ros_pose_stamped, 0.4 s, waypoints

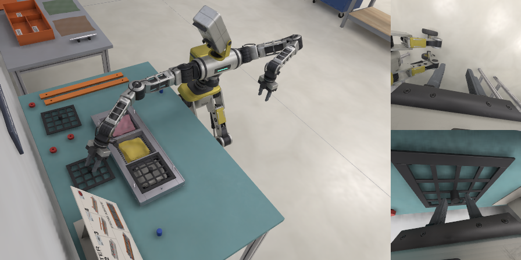R 266 -867 45, 18 -55 -82, 95 31 0, 41. L 329 164 142, 0 0 -100, 100 1 0, 50. Base. Camera 1198 -1007 1267, -54 43 -73, 54 84 9
right_pose: {position: {x: 0.2662, y: -0.8671, z: 0.0451}, orientation: {x: 0.561, y: 0.771, z: -0.176, w: 0.244}}
right_gripper: {position: 0.0413}
left_pose: {position: {x: 0.3291, y: 0.1642, z: 0.1419}, orientation: {x: 0.705, y: 0.709, z: 0.001, w: 0.001}}
left_gripper: {position: 0.0499}
base: {forward: 0.0000, left: 0.0000, turn_left: 0.000}

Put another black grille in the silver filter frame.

right_pose: {position: {x: 0.2672, y: -0.8706, z: 0.0330}, orientation: {x: 0.561, y: 0.771, z: -0.177, w: 0.244}}
